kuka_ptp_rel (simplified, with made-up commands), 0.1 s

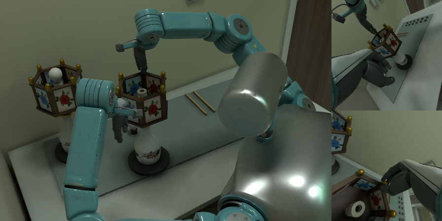R joints 151 10 -97 69 87 -113 93, 598 -119 348, 2 -5 -100, 70 -72 5, 8, tips 15 34 124, 24 58 125, 6 56 125. L joints 122 42 -54 101 106 -94 8, 499 140 312, 0 0 -100, -50 87 0, 24, tips 15 -27 124, 24 -66 125, 6 -66 125. Torso joints 115. Base. Camera 2 682 927, 43 -67 -60, -86 -51 -5

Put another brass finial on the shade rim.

R: GRIP(11.5)
R: SET_thumb({thumb_x -0.1, thumb_y -1.3, thumb_z 0.1})
R: SET_index({index_x 0.1, index_y 1.3, index_z 0.1})
R: SET_middle({middle_x 0.0, middle_y 1.1, middle_z 0.1})
L: GRIP(23.9)
